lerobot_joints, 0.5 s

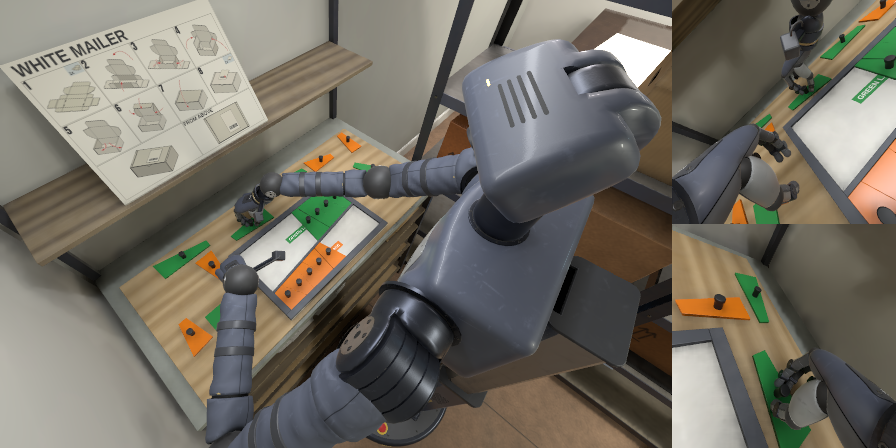R joints 50 -2 -51 47 31 -49 8, 667 38 31, 0 0 -100, 86 51 0, 17, tips 16 29 124, 24 61 126, 6 62 125, -10 40 66, -21 39 60. L joints 24 49 -43 117 30 -67 38, 490 203 97, 0 0 -100, -97 24 0, 35, tips 15 -22 124, 24 -72 126, 6 -72 126, -9 -40 66, -21 -39 60. Torso joints 827. Base. Camera 82 324 889, 34 -45 -83, -78 -62 1
{"right_j1.pos": 49.9, "right_j2.pos": -1.6, "right_j3.pos": -51.0, "right_j4.pos": 47.4, "right_j5.pos": 30.8, "right_j6.pos": -49.3, "right_j7.pos": 7.8, "right_grip.pos": 18, "right_thumb_x.pos": 15.5, "right_thumb_y.pos": 29.4, "right_thumb_z.pos": 124.3, "right_index_x.pos": 24.0, "right_index_y.pos": 60.6, "right_index_z.pos": 125.7, "right_middle_x.pos": 6.0, "right_middle_y.pos": 62.0, "right_middle_z.pos": 125.4, "right_ring_x.pos": -10.2, "right_ring_y.pos": 40.2, "right_ring_z.pos": 66.0, "right_little_x.pos": -21.2, "right_little_y.pos": 38.8, "right_little_z.pos": 59.9, "left_j1.pos": 24.2, "left_j2.pos": 48.8, "left_j3.pos": -43.1, "left_j4.pos": 117.3, "left_j5.pos": 30.1, "left_j6.pos": -66.8, "left_j7.pos": 38.1, "left_grip.pos": 37, "left_thumb_x.pos": 15.3, "left_thumb_y.pos": -21.7, "left_thumb_z.pos": 124.2, "left_index_x.pos": 23.5, "left_index_y.pos": -72.1, "left_index_z.pos": 125.7, "left_middle_x.pos": 6.3, "left_middle_y.pos": -72.1, "left_middle_z.pos": 125.5, "left_ring_x.pos": -9.4, "left_ring_y.pos": -40.3, "left_ring_z.pos": 65.8, "left_little_x.pos": -21.0, "left_little_y.pos": -39.4, "left_little_z.pos": 59.6, "t1.pos": 826.8, "forward.pos": 0.0, "left.pos": 0.0, "turn_left.pos": 0.0}

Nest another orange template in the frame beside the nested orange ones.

{"right_j1.pos": 49.9, "right_j2.pos": -1.7, "right_j3.pos": -50.9, "right_j4.pos": 47.5, "right_j5.pos": 30.8, "right_j6.pos": -49.4, "right_j7.pos": 7.8, "right_grip.pos": 0, "right_thumb_x.pos": 14.9, "right_thumb_y.pos": 36.0, "right_thumb_z.pos": 124.3, "right_index_x.pos": 23.1, "right_index_y.pos": 54.0, "right_index_z.pos": 124.7, "right_middle_x.pos": 6.0, "right_middle_y.pos": 56.0, "right_middle_z.pos": 124.7, "right_ring_x.pos": -10.2, "right_ring_y.pos": 40.2, "right_ring_z.pos": 65.9, "right_little_x.pos": -21.4, "right_little_y.pos": 39.2, "right_little_z.pos": 59.7, "left_j1.pos": 19.6, "left_j2.pos": 44.8, "left_j3.pos": -34.8, "left_j4.pos": 114.2, "left_j5.pos": 14.0, "left_j6.pos": -86.0, "left_j7.pos": 66.9, "left_grip.pos": 37, "left_thumb_x.pos": 15.4, "left_thumb_y.pos": -21.8, "left_thumb_z.pos": 124.2, "left_index_x.pos": 23.5, "left_index_y.pos": -72.2, "left_index_z.pos": 125.7, "left_middle_x.pos": 6.3, "left_middle_y.pos": -71.8, "left_middle_z.pos": 125.5, "left_ring_x.pos": -9.5, "left_ring_y.pos": -40.3, "left_ring_z.pos": 65.8, "left_little_x.pos": -21.7, "left_little_y.pos": -39.5, "left_little_z.pos": 59.1, "t1.pos": 826.8, "forward.pos": 0.0, "left.pos": 0.0, "turn_left.pos": 0.0}
